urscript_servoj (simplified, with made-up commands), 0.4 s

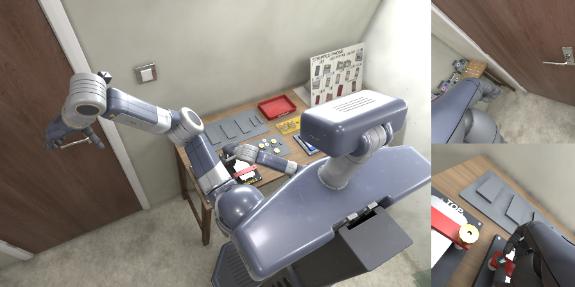R joints 7 22 -57 95 -12 -82 50, 461 8 892, 2 -1 -100, 100 1 2, 13, tips 18 27 107, 17 66 108, 6 44 68, -10 41 60, -22 40 54. L joints 10 107 44 73 -73 -107 -26, 423 528 1367, 0 0 -100, -59 -80 0, 96, tips 15 12 123, 21 -106 124, 4 -106 125, -13 -107 122, -28 -104 102. Torso joints 658. Base. Camera -95 392 1919, 53 -29 -80, -44 -90 4
right: servoj([0.1156, 0.3758, -0.9879, 1.6565, -0.2045, -1.4356, 0.8790])
right: rq_move(221)
right: set_thumb([0.018, 0.027, 0.107])
right: set_index([0.017, 0.066, 0.108])
right: set_middle([0.006, 0.044, 0.068])
right: set_ring([-0.010, 0.041, 0.060])
right: set_little([-0.022, 0.040, 0.054])
left: servoj([0.1684, 1.8705, 0.7632, 1.2694, -1.2773, -1.8621, -0.4515])
left: rq_move(0)
left: set_thumb([0.015, 0.012, 0.123])
left: set_index([0.021, -0.106, 0.124])
left: set_middle([0.004, -0.106, 0.125])
left: set_ring([-0.013, -0.107, 0.122])
left: set_little([-0.028, -0.104, 0.102])
set_torso([0.658])
set_base([0.000, 0.000, 0.0000])

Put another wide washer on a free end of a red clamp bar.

right: servoj([0.1295, 0.3786, -0.9826, 1.6794, -0.1909, -1.4493, 0.8498])
right: rq_move(214)
right: set_thumb([0.018, 0.025, 0.107])
right: set_index([0.017, 0.068, 0.108])
right: set_middle([0.006, 0.044, 0.074])
right: set_ring([-0.010, 0.040, 0.065])
right: set_little([-0.022, 0.040, 0.057])
set_base([0.000, 0.000, -0.0005])
